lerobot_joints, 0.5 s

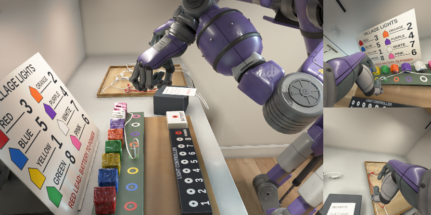R joints 131 64 -107 127 -126 81 -73, 501 -243 186, 10 14 -98, 81 -59 0, 12, tips 17 28 107, 18 66 107, 6 43 74, -10 40 66. L joints 77 39 -35 117 32 -110 67, 541 203 207, 5 -10 -99, -89 -45 0, 13, tips 17 -27 106, 17 -67 107, 6 -43 74, -10 -41 66. Torso joints 420. Base. Camera 545 893 465, -3 -92 -40, -100 4 -1
{"right_j1.pos": 130.6, "right_j2.pos": 63.6, "right_j3.pos": -107.3, "right_j4.pos": 126.7, "right_j5.pos": -126.5, "right_j6.pos": 81.1, "right_j7.pos": -72.5, "right_grip.pos": 12, "right_thumb_x.pos": 17.5, "right_thumb_y.pos": 27.7, "right_thumb_z.pos": 106.7, "right_index_x.pos": 17.6, "right_index_y.pos": 66.1, "right_index_z.pos": 107.3, "right_middle_x.pos": 6.4, "right_middle_y.pos": 43.2, "right_middle_z.pos": 74.1, "right_ring_x.pos": -9.8, "right_ring_y.pos": 40.2, "right_ring_z.pos": 66.1, "left_j1.pos": 76.8, "left_j2.pos": 38.6, "left_j3.pos": -34.6, "left_j4.pos": 117.0, "left_j5.pos": 32.1, "left_j6.pos": -109.7, "left_j7.pos": 67.3, "left_grip.pos": 13, "left_thumb_x.pos": 17.1, "left_thumb_y.pos": -27.5, "left_thumb_z.pos": 106.4, "left_index_x.pos": 17.3, "left_index_y.pos": -67.0, "left_index_z.pos": 107.4, "left_middle_x.pos": 5.8, "left_middle_y.pos": -43.2, "left_middle_z.pos": 74.1, "left_ring_x.pos": -9.9, "left_ring_y.pos": -40.7, "left_ring_z.pos": 66.0, "t1.pos": 420.3, "forward.pos": 0.0, "left.pos": 0.0, "turn_left.pos": 0.0}

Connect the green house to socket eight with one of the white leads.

{"right_j1.pos": 130.6, "right_j2.pos": 63.6, "right_j3.pos": -107.3, "right_j4.pos": 126.7, "right_j5.pos": -126.5, "right_j6.pos": 81.0, "right_j7.pos": -72.6, "right_grip.pos": 13, "right_thumb_x.pos": 17.4, "right_thumb_y.pos": 27.7, "right_thumb_z.pos": 106.7, "right_index_x.pos": 17.5, "right_index_y.pos": 65.6, "right_index_z.pos": 107.3, "right_middle_x.pos": 5.5, "right_middle_y.pos": 43.2, "right_middle_z.pos": 74.3, "right_ring_x.pos": -9.8, "right_ring_y.pos": 40.2, "right_ring_z.pos": 66.0, "left_j1.pos": 86.3, "left_j2.pos": 18.6, "left_j3.pos": -48.0, "left_j4.pos": 99.0, "left_j5.pos": 25.2, "left_j6.pos": -104.8, "left_j7.pos": 62.3, "left_grip.pos": 13, "left_thumb_x.pos": 17.1, "left_thumb_y.pos": -27.5, "left_thumb_z.pos": 106.4, "left_index_x.pos": 17.1, "left_index_y.pos": -67.4, "left_index_z.pos": 107.3, "left_middle_x.pos": 5.8, "left_middle_y.pos": -43.3, "left_middle_z.pos": 74.3, "left_ring_x.pos": -9.9, "left_ring_y.pos": -40.5, "left_ring_z.pos": 65.4, "t1.pos": 420.5, "forward.pos": -0.1, "left.pos": 0.1, "turn_left.pos": 0.0}
